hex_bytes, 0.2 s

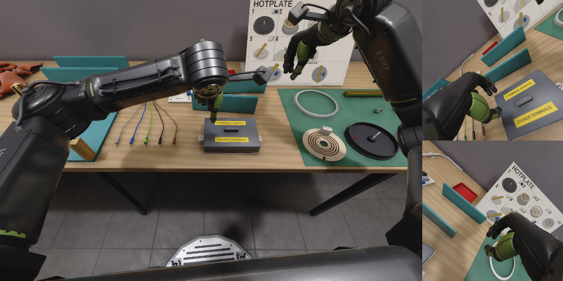R 236 279 468, 0 100 0, -8 0 100, 18, tips 15 27 125, 24 59 126, 7 62 126, -10 40 66, -22 39 60. L 5 348 368, 0 100 -1, 2 -1 -100, 34, tips 15 -21 124, 24 -70 125, 6 -71 125, -10 -40 67, -21 -39 60. Base. Head -5 53. Camera 1297, 0 80 60, 100 0 0

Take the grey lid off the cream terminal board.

800800800800800800EF68008448018017DF8027FF7F88028008008008008008009C687783B80B81180CB698007D47FE7F382680B7FE8117FE8008008007F77F87E8800800800800800
